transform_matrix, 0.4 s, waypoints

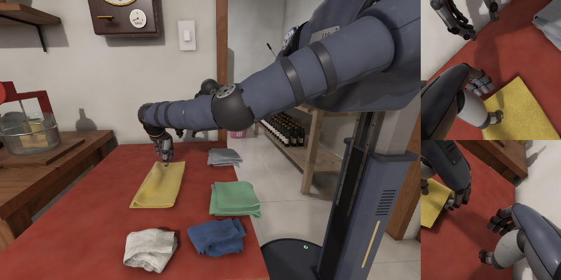R 509 -250 893, 0 0 -100, 99 -14 0, 42, tips 15 18 124, 21 75 125, 4 75 125, -12 76 122, -28 77 110. L 575 -128 834, 1 4 -100, 2 100 5, 43, tips 15 -18 124, 21 -75 126, 4 -75 125, -13 -77 121, -28 -78 109. Base. Camera 417 548 1161, -1 -94 -35, -100 2 -3
right matrix: 0.140 0.990 0.001 0.509 0.990 -0.140 0.000 -0.250 0.000 0.001 -1.000 0.893; gripper: 0.042; thumb: 0.015 0.018 0.124; index: 0.021 0.075 0.125; middle: 0.004 0.075 0.125; ring: -0.012 0.076 0.122; little: -0.028 0.077 0.110
left matrix: -1.000 0.019 0.005 0.575 0.019 0.999 0.045 -0.128 -0.005 0.045 -0.999 0.834; gripper: 0.043; thumb: 0.015 -0.018 0.124; index: 0.021 -0.075 0.126; middle: 0.004 -0.075 0.125; ring: -0.013 -0.077 0.121; little: -0.028 -0.078 0.109
base: 0.000 0.000 0.000

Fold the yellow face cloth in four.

right little: -0.028 0.078 0.110
left matrix: -1.000 0.018 0.006 0.575 0.018 0.997 0.071 -0.128 -0.004 0.071 -0.997 0.819
